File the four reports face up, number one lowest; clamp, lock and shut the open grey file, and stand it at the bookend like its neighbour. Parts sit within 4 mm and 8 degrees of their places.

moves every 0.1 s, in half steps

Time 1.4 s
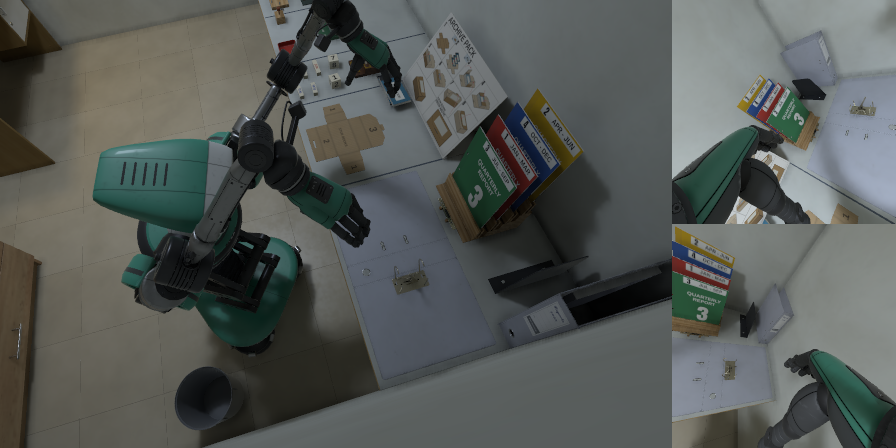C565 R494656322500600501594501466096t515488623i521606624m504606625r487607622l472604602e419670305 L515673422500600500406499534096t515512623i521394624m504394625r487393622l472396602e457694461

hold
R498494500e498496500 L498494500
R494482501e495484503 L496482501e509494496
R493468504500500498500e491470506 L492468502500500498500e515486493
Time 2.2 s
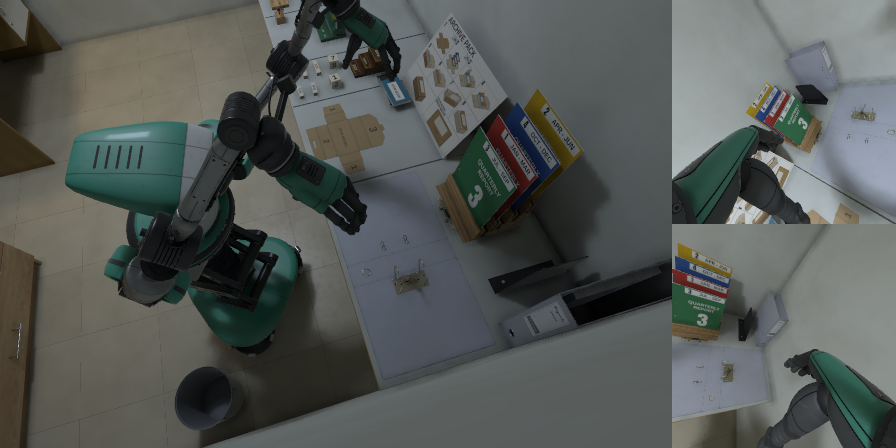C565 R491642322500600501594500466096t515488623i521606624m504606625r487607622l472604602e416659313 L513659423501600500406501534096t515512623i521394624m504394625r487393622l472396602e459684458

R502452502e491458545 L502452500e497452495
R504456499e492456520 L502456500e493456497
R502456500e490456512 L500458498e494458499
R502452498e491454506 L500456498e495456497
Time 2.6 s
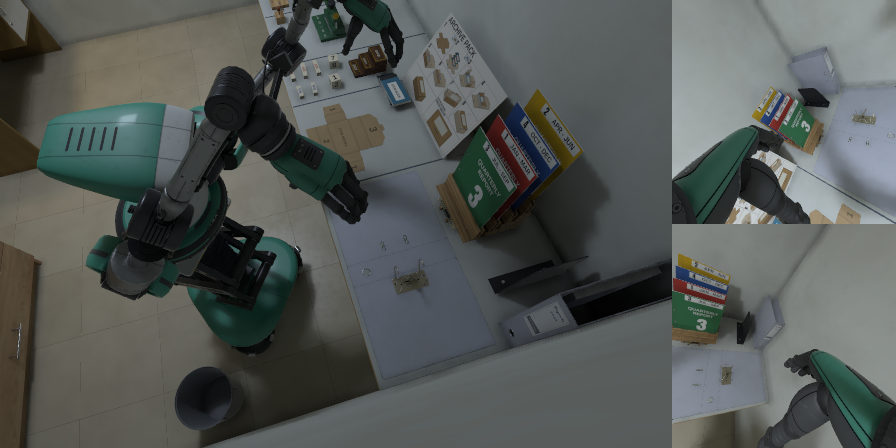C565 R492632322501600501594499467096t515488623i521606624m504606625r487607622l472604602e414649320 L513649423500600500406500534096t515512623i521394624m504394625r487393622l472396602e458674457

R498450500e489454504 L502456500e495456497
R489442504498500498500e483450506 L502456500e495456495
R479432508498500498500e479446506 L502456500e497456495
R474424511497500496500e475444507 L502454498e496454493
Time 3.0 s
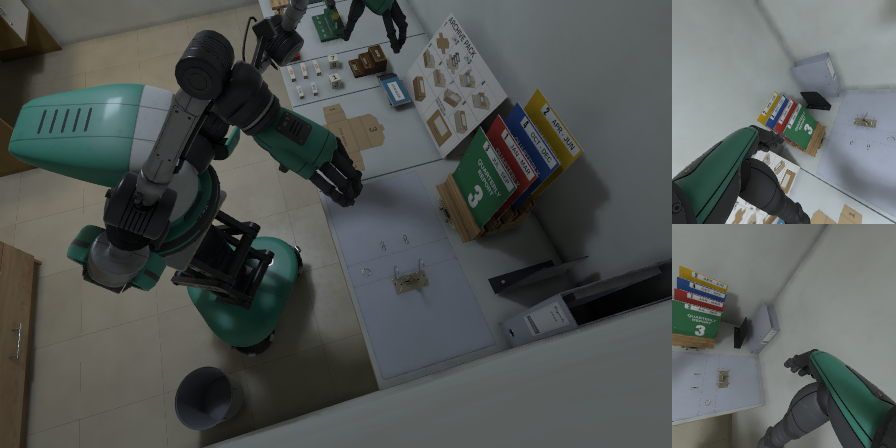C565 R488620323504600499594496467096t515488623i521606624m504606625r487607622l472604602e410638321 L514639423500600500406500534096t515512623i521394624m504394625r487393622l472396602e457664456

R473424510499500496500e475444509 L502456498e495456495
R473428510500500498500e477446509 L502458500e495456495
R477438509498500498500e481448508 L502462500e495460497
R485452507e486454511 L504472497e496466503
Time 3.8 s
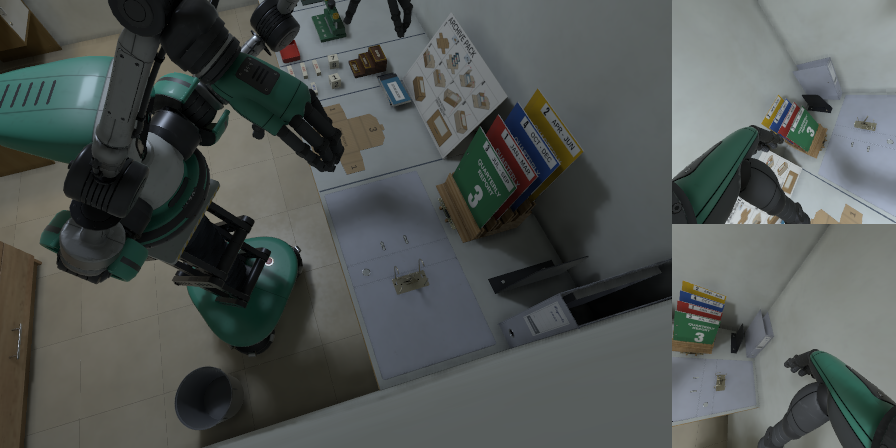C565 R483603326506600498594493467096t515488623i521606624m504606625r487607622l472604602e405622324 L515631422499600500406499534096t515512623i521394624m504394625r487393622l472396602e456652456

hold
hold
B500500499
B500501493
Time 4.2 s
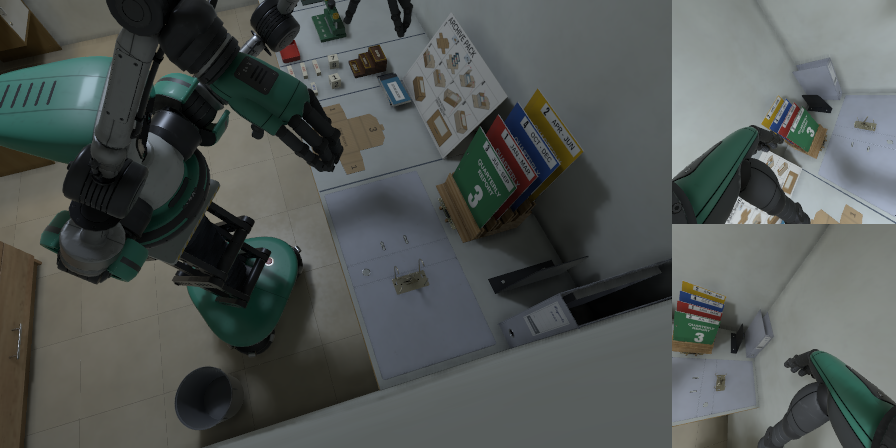C565 R482603326507600498594493467096t515488623i521606624m504606625r487607622l472604602e405622324 L515630422499600500406499534096t515512623i521394624m504394625r487393622l472396602e456652455

B501503483
L502498500 B503506471
B504508461
B504509451
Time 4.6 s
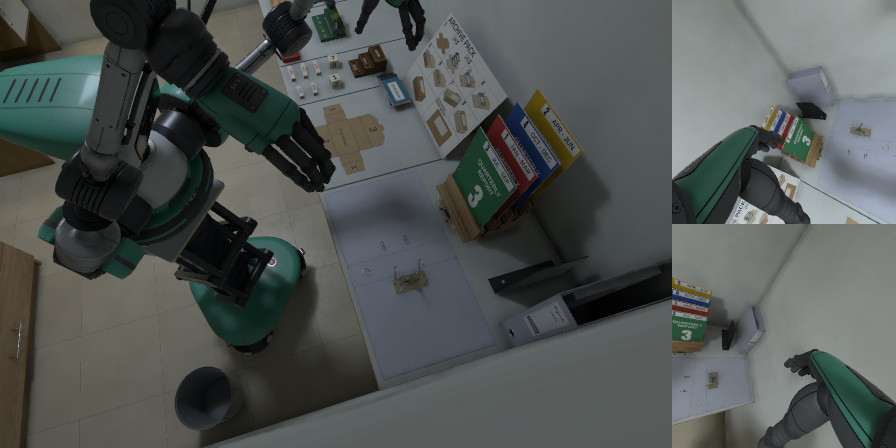C565 R480603317507600497590493458096t515488623i521606624m504606625r487607622l472604602e403622323 L521630410499600500410499543096t515512623i521394624m504394625r487393622l472396602e464652450

B504510443
B505512435
B506513429
B507514424
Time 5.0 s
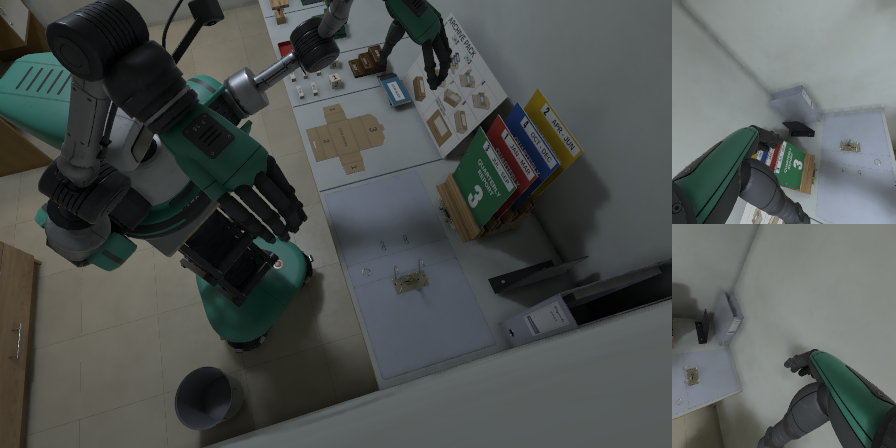C565 R471603301506600496580493441096t515488623i521606624m504606625r487607622l472604602e397622322 L530630384499600500420499560096t515512623i521394624m504394625r487393622l472396602e482652435

B507514421
B507515419
B507515420
B507515422
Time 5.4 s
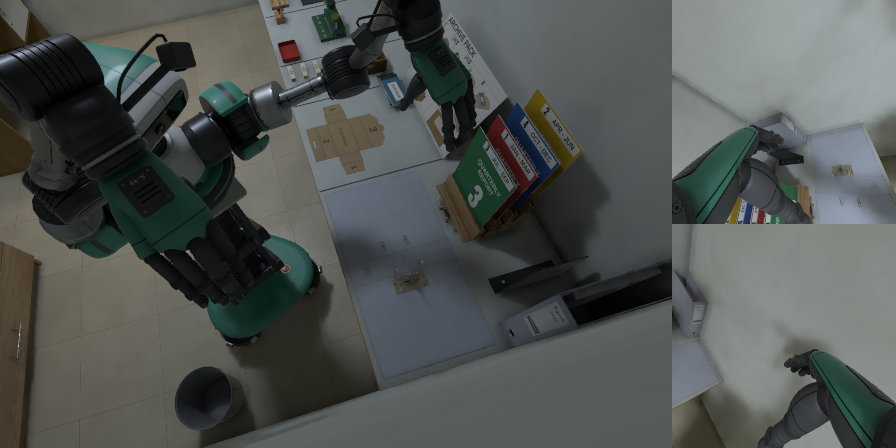C565 R458603284505600495564493424096t515488623i521606624m504606625r487607622l472604602e390622322 L535630351499600501437499577096t515512623i521394624m504394625r487393622l472396602e499652412

B507514425
B507513429
B506511435
B505510443
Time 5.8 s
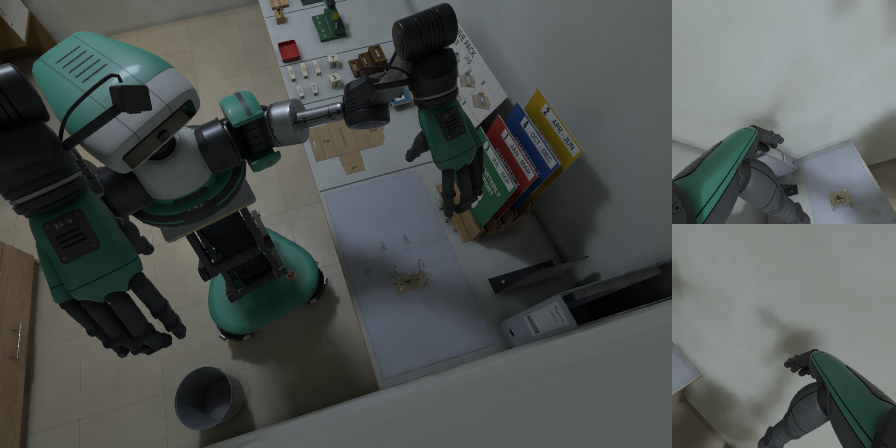C565 R443603273503600494547493412096t515488623i521606624m504606625r487607622l472604602e385622324 L532630322499600501454499589096t515512623i521394624m504394625r487393622l472396602e510652389

B504509452
B503507461
B502505471
B501503482
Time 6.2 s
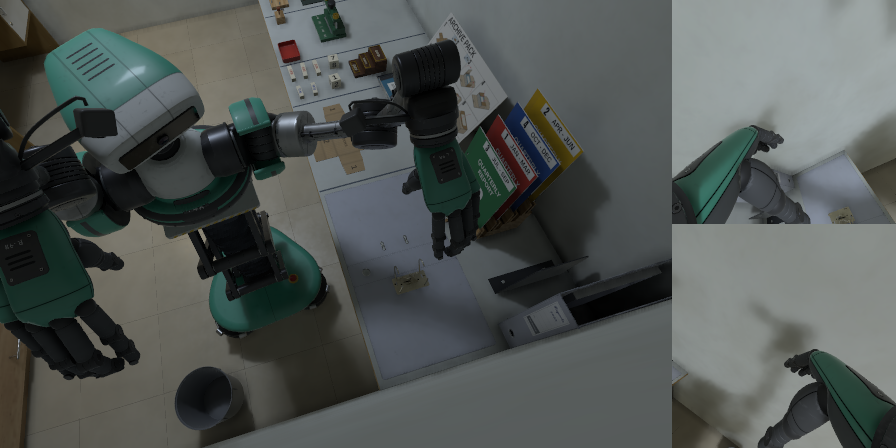C565 R434603268503600494537493408096t515488623i521606624m504606625r487607622l472604602e381622325 L528630308500600501463499593096t515512623i521394624m504394625r487393622l472396602e514652374

hold
hold
L498498500m500501500r500501500 B500500500
L497496496495504505500t500494501i500506501m500506500r500506500l500504502
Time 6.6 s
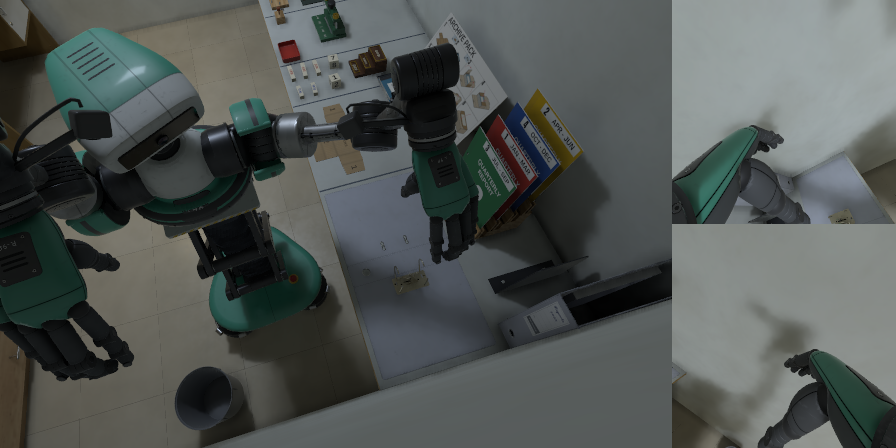C565 R433603268503600493537493407096t515488623i521606624m504606625r487607622l472604602e381622325 L527630307499600500464500593096t515512623i521394624m504394625r487394622l472396602e514652373

L498492490490510510500t500489501i500511501m500512500r500512500l500509504e500496510
L499488486485516515500t500489501i500512501m500512500r500512500l500508504
L499484484479520519500t500487500i500512500m500512500r500512500
L498488480478522521500t500488500i500511500m500512500r500512500l500505503
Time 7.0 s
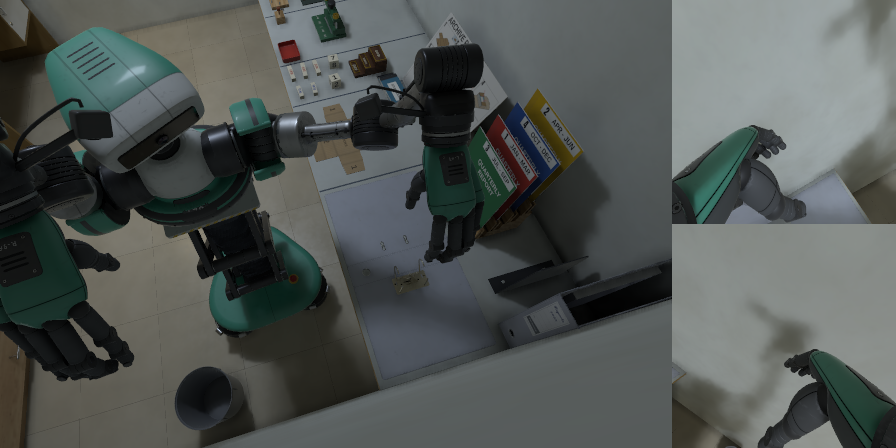C565 R434603268503600494537493407096t515488623i521606624m504606625r487607622l472604602e381622325 L527627303487599489476508597073t515497624i521410626m504409625r488409622l472404606e514652374

L502490481478522523500t500488500i500511500m500512500r500512500l501510503
L508498480479520525500t500487500i500511500m500512500r500512500l501511503
L512504481479520525500t500489500i500512500m500512500r500512500l500510501
L515512485480518524500t500490500i500512500m500512500r500512500l499506499
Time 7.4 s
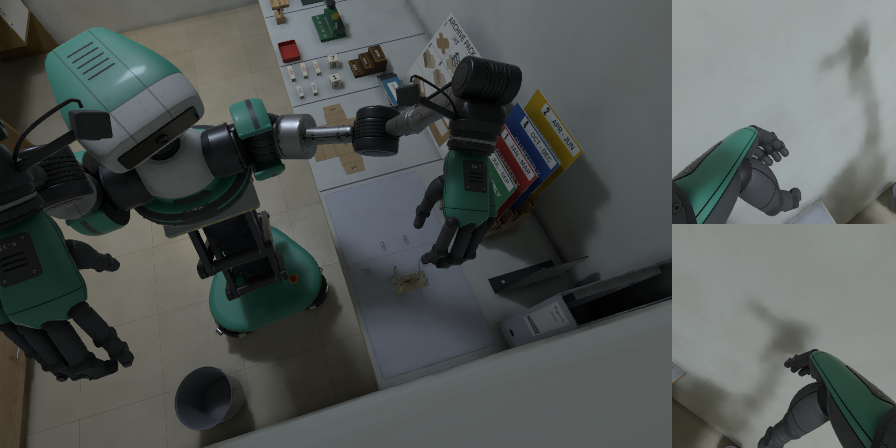C565 R434603268503600494537493407096t515488623i521606624m504606625r487607622l472604602e381622325 L528627298467592478489520597044t515483624i521424626m504424625r488424622l473418611e515655372

L518516488481518526500t500491500i500512500m500512500r500512500l499504498
L522522489479516529500t500491500i500506500m500505500r500505500l499507499
L527526490479514529500t500491500i500506500m500505500r500505500l500511500
L529530492479514529500t500496499i500504499m500502499r500503500l500511500
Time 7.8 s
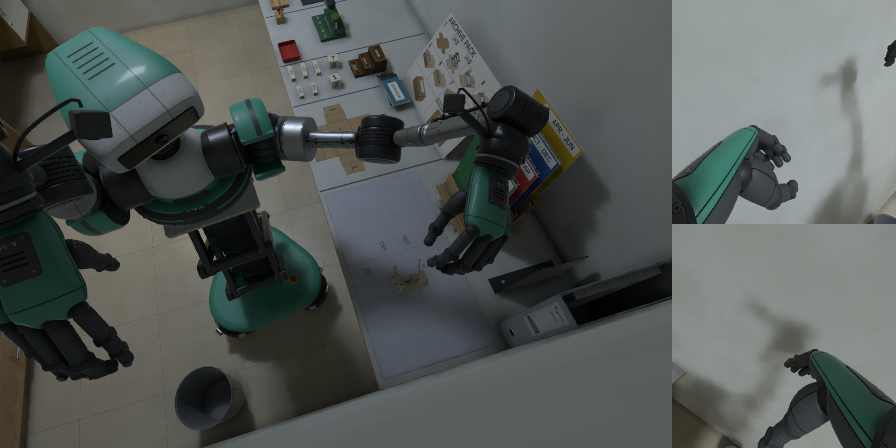C565 R434603268503600494537493407096t515488623i521606624m504606625r487607622l472604602e381622325 L532632296446579470495532595025t515473625i521434626m504433625r488433622l472428609e518662372

L531534494479512529500t502481494i500514496m500508498
L537538501479508529500t500500499i500501500m500501500l500502500
L540542508478506531500t501487496i500506498m500503499l500501500
L546544515478504531500t499508503i500494502m500498501
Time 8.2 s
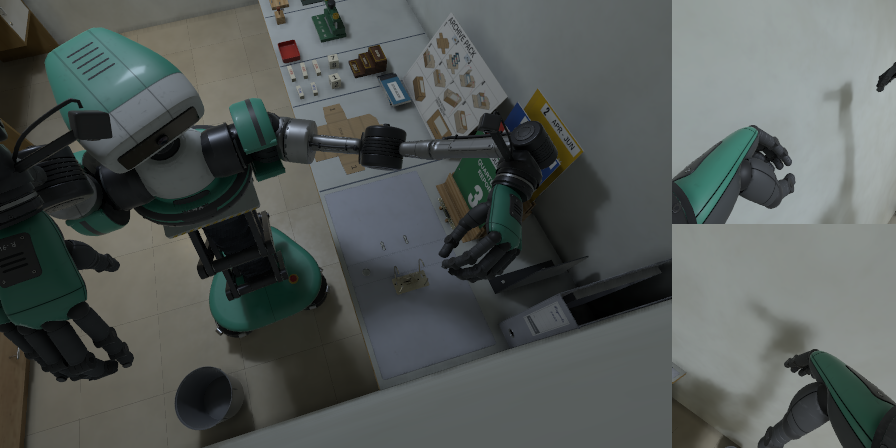C565 R434603268503600494537493407096t515488623i521606624m504606625r487607622l472604602e381622325 L539639296429559463492545589010t516463621i521441624m504437624r488435622l473433609e520672374

L549546521478502531500t500498500i500501500m500502500
L556548533477498529500t501491497i500505499m500504499
L561548547477492527500t499505502i500497501m500499501
L563546561477488527500m500498501
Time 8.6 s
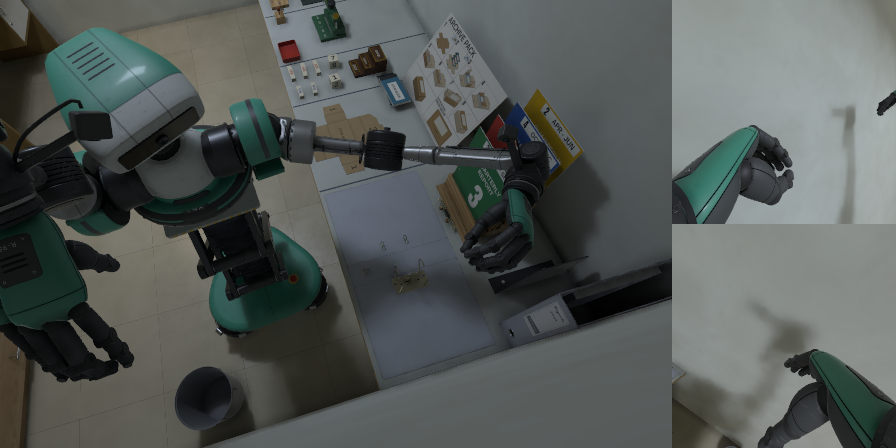C565 R434603268503600494537493407096t515488623i521606624m504606625r487607622l472604602e381622325 L551648304420536452478557579009t516463622i521440625m504438625r488435622l473433609e522683381

L563542571477488525500t499511503
L562532581480484520500e498544558
L555522589483482518500e495546556
L544508597484482513500e490546551
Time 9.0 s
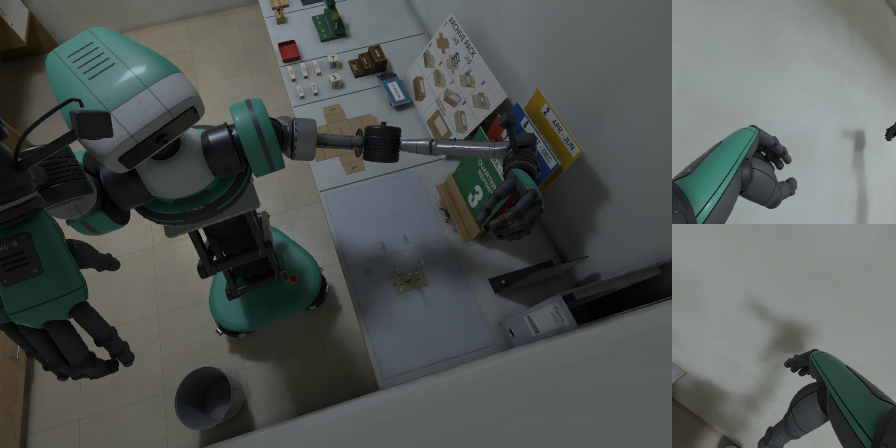C565 R434603268503600494537493407096t515488623i521606624m504606625r487607622l472604602e381622325 L564653321423516438460563566020t515471624i521436626m504436625r488435622l473433609e522693394

L535496601487482509500e488544541
L525484603489480504500
L515472601493482504500
L495452593496484501500
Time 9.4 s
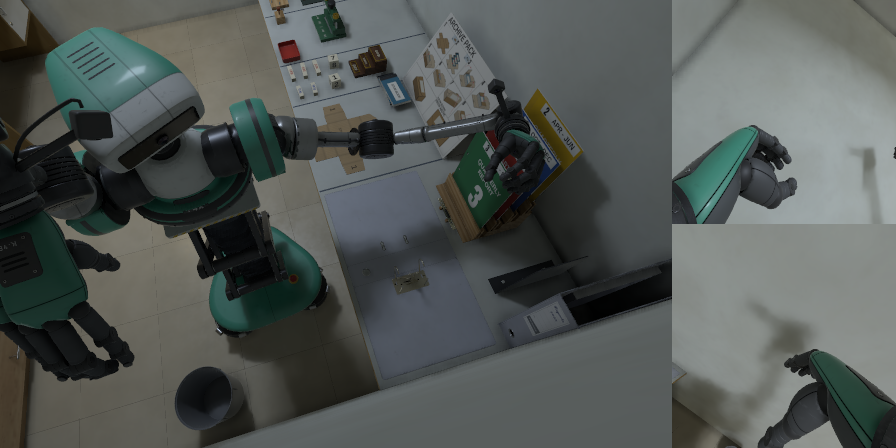C565 R434603268503600494537493407096t515488623i521606624m504606625r487607622l472604602e381622325 L570648342433508426449566555020t515471624i521436626m504436625r488435622l473433609e519701403

L478438582500486500500
L471438559506484507500
L473450538509480514500
L495480527508478521500
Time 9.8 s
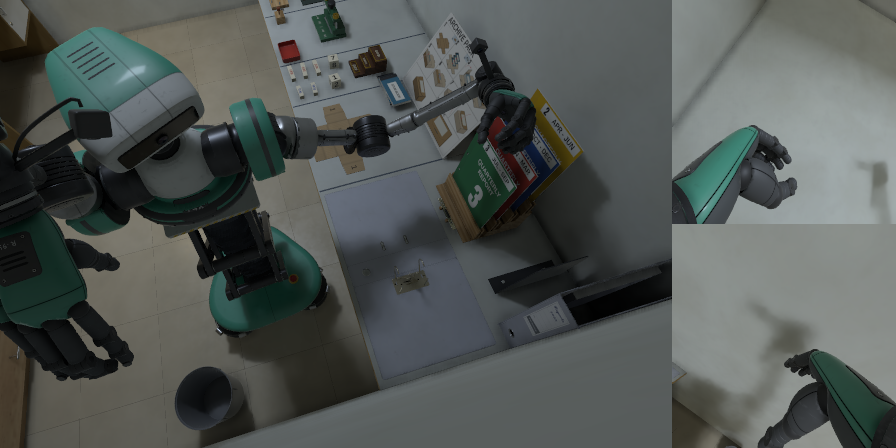C565 R434603268503600494537493407096t515488623i521606624m504606625r487607622l472604602e381622325 L565636354443508418437560549020t515471624i521436626m504436625r488435622l473433609e517705409

L522512528505476524500
L542536536503472524500
L550546543500470522500
L551552551499470523500
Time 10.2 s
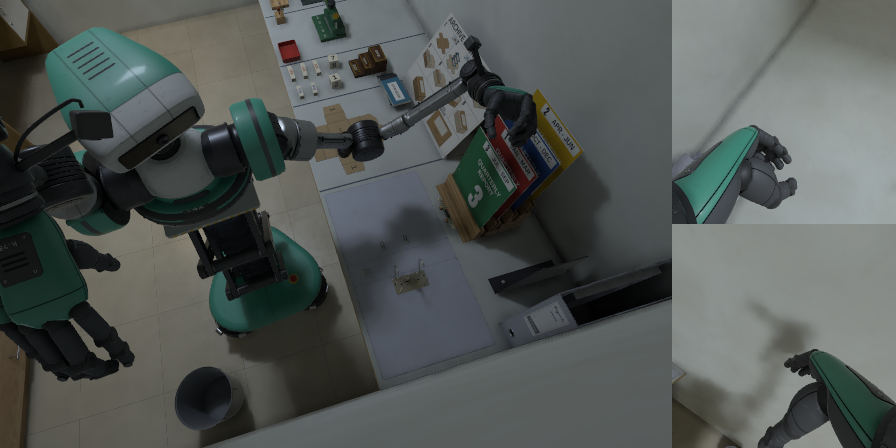C565 R434603268503600494537493407096t515488623i521606624m504606625r487607622l472604602e381622325 L575644362461501408419547535020t515471624i521436626m504436625r488435622l473433609e513712412

L552554555499470523500
L549558559499472523500
L548562566498470521500e473532520
L543566571500470518500
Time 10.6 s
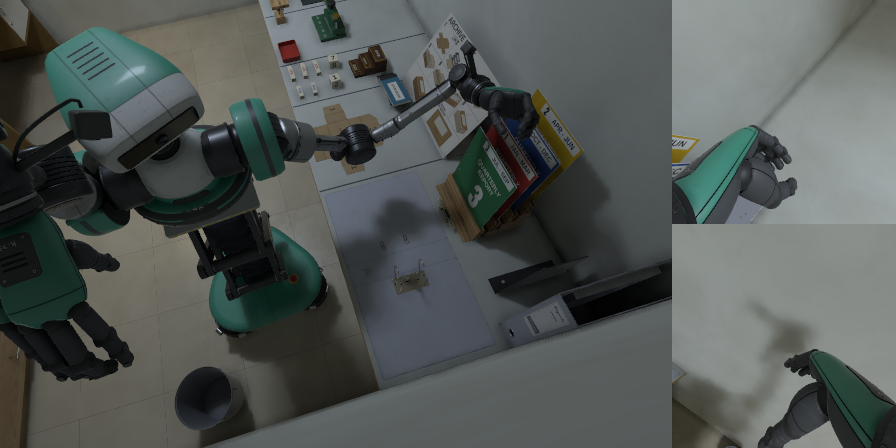C565 R434603268503600494537493407096t515488623i521606624m504606625r487607622l472604602e381622325 L586656375483495402407533514020t515471624i521436626m504436625r488435622l473433609e507720414

L540566574500470518500
L537566572498472519500
L535568572498472519500
L529568574500472518500
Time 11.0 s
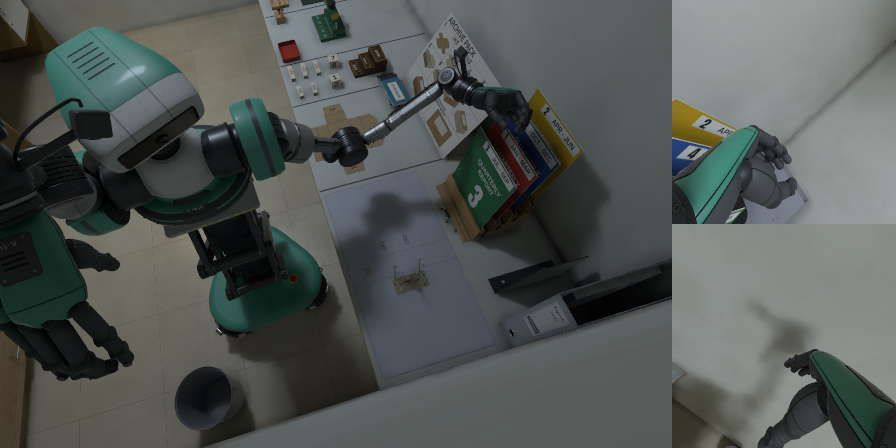C565 R434603268503600494537493407096t515488623i521606624m504606625r487607622l472604602e381622325 L595671391505493400402520493020t515471624i521436626m504436625r488435622l473433609e501726417

L524568577502472518500
L514570579502472518500
L506570580499472516500
L504570581499474516500
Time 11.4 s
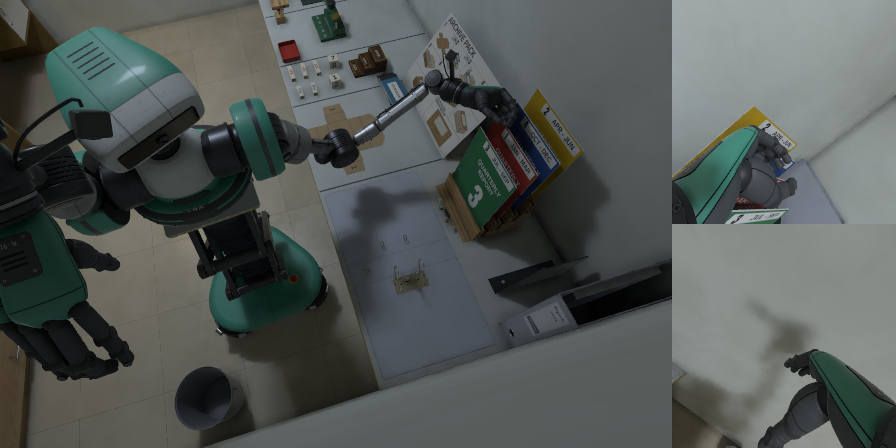C565 R433603268503600494537493407096t515488623i521606624m504606625r487607622l472604602e381622325 L598684408526494404404509473020t515471624i521436626m504436625r488435622l475434609e494732420

L506572580501474516500
L511596583500474522500
L521614581493476526500l494498501
L528618566489480525500l487497502
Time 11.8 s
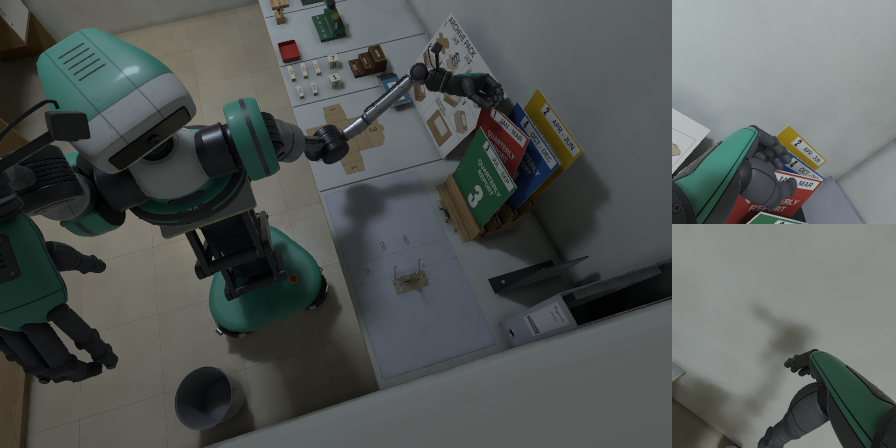C565 R429603267504600494537493407096t515488623i521606624m504606625r487607622l472604602e381622325 L596689425545502411411506455020t515471624i521436626m504436625r491436621l488436607e489733425

L524516495500504502500r498501500l484497502
L527510472500512500500r495499501l481496503
L529514482l481495502
Ll481494502
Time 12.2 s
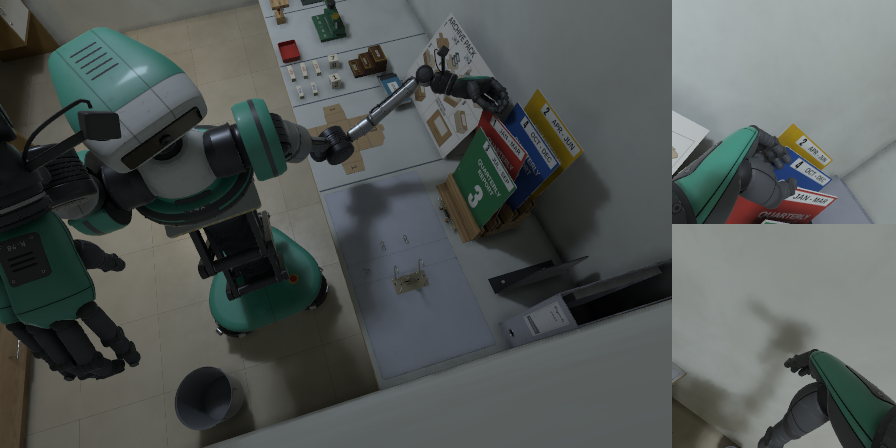C565 R436603268502600494537493407096t515488623i521606624m504606625r487607622l472604602e381622325 L601692423543504410410506457020t515471624i521436626m504436626r487435622l471432609e490733424

Lr500501500l494499500
Ll502502500
Ll506503500
R506500499 L502502500t500502500i500498500m500498500r500498500l504500500
